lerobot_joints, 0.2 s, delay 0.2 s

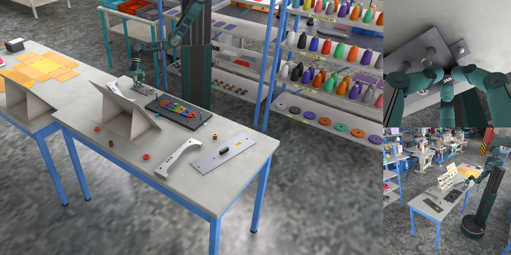R joints 94 25 61 40 -79 96, 120 -451 26, 0 0 -100, -96 26 0, 12, tips 0 -14 152, 13 7 152, -13 7 152. Torso joints 821. Base. Camera 2155 -346 1204, -78 10 -62, 14 99 -1
{"j1.pos": 93.7, "j2.pos": 25.0, "j3.pos": 60.8, "j4.pos": 39.7, "j5.pos": -79.5, "j6.pos": 96.3, "grip.pos": 8, "thumb_x.pos": 0.0, "thumb_y.pos": -13.7, "thumb_z.pos": 151.8, "index_x.pos": 12.8, "index_y.pos": 7.4, "index_z.pos": 151.8, "middle_x.pos": -12.6, "middle_y.pos": 7.3, "middle_z.pos": 151.8, "t1.pos": 821.5, "forward.pos": 0.0, "left.pos": 0.0, "turn_left.pos": 0.0}

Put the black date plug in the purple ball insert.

{"j1.pos": 93.7, "j2.pos": 24.5, "j3.pos": 64.3, "j4.pos": 39.4, "j5.pos": -81.8, "j6.pos": 98.3, "grip.pos": 0, "thumb_x.pos": 0.0, "thumb_y.pos": -1.6, "thumb_z.pos": 145.4, "index_x.pos": -2.0, "index_y.pos": -0.9, "index_z.pos": 143.1, "middle_x.pos": 2.8, "middle_y.pos": -1.4, "middle_z.pos": 142.4, "t1.pos": 821.5, "forward.pos": 0.1, "left.pos": 0.0, "turn_left.pos": 0.0}
